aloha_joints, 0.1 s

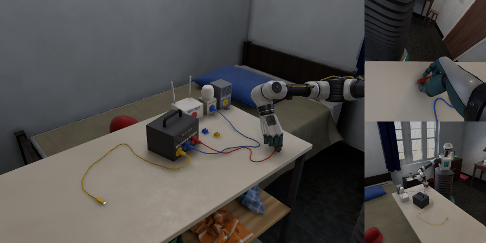R joints 14 64 97 103 -97 -67, 368 -410 16, -18 3 -98, 12 99 1, 13, tips 15 27 124, 15 66 126, 7 44 69, -10 41 61, -21 40 55. Torso joints 244. Base. Camera 960 557 767, -18 -84 -51, -98 21 -1
[0.240, 1.112, 1.698, 1.804, -1.699, -1.167, 0.14, 0.015, 0.027, 0.124, 0.015, 0.066, 0.126, 0.007, 0.044, 0.069, -0.010, 0.041, 0.061, -0.021, 0.040, 0.055, 0.244, 0.000, 0.000, 0.000]

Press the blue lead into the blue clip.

[0.244, 1.127, 1.704, 1.820, -1.698, -1.159, 0.12, 0.015, 0.028, 0.124, 0.015, 0.066, 0.125, 0.007, 0.042, 0.071, -0.010, 0.041, 0.064, -0.021, 0.039, 0.057, 0.244, 0.000, 0.000, 0.000]
